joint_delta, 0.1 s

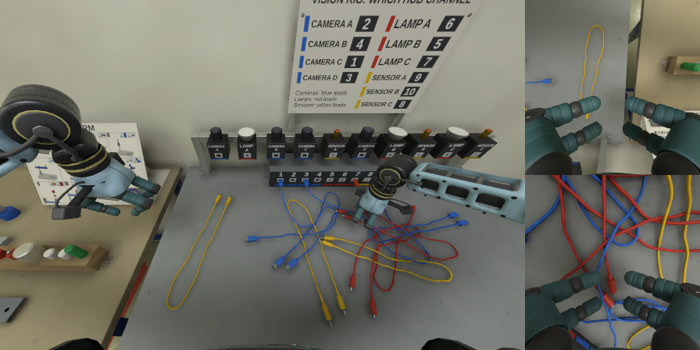R joints 103 69 -122 107 -92 69 72, 437 -333 43, 0 0 -100, -82 57 0, 26, tips 19 -21 109, 19 21 109, -19 21 109, -19 -21 109. L joints 87 80 -66 131 -77 106 142, 345 287 236, -1 0 -100, 0 100 0, 25, tips 19 21 109, 19 -21 109, -19 -21 109, -19 21 109. Torso joints 733. Base. Head 0 47. Camera 133 0 574, 68 0 -73, 0 -100 0

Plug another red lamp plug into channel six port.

R483499493508484481459500t500500500i500500500m500500500r500500500 L500500500500500500500501t500500500i500500500m500500500r500500499 B500500500
